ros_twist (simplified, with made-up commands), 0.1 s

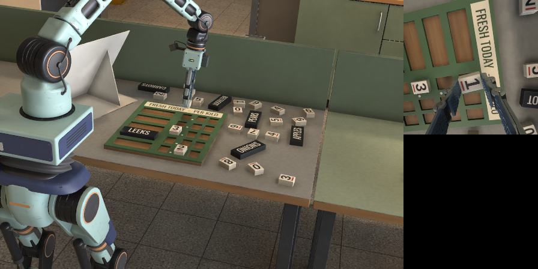R 513 -265 81, -8 10 -99, 99 10 -7, 43. Base. Camera -1235 -748 850, 87 21 -45, 26 -96 6

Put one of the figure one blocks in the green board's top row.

twist: {linear: {x: -0.026, y: -0.012, z: -0.064}, angular: {x: 0.00, y: -0.01, z: -0.12}}
gripper: {position: 0.033}
cmd_vel: {linear: {x: 0.000, y: 0.000}, angular: {z: 0.00}}
